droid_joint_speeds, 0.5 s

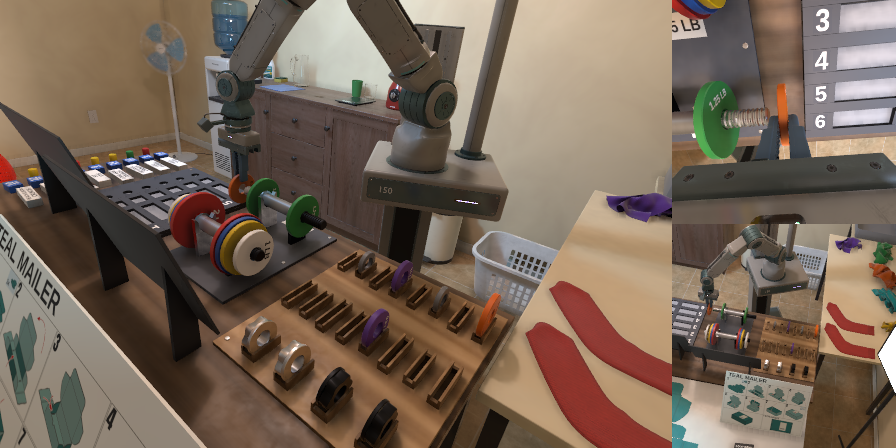R joints 46 40 -34 113 36 38 -76, 202 -443 109, 0 1 -100, -45 -89 -1, 10. Torso joints 559. Base. Camera 1057 -20 471, -87 -16 -47, -22 97 7

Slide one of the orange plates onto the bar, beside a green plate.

[-0.11, -0.07, 0.01, 0.15, 0.01, -0.09, 0.06, 1.00, 0.000, 0.000, 0.000, 0.000]
